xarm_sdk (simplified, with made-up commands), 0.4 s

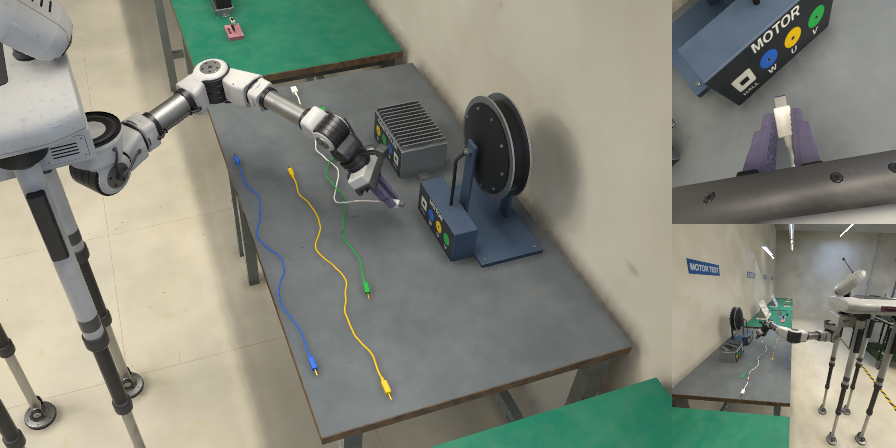R 859 -223 83, 51 -39 -76, -60 -80 1, 16. Base. Camera 249 -1372 1222, 27 67 -69, 92 -38 -1
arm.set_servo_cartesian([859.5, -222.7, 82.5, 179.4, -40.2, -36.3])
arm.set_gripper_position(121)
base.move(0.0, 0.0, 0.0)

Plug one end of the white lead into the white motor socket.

arm.set_servo_cartesian([882.2, -218.4, 64.6, 179.8, -40.4, -17.9])
arm.set_gripper_position(0)
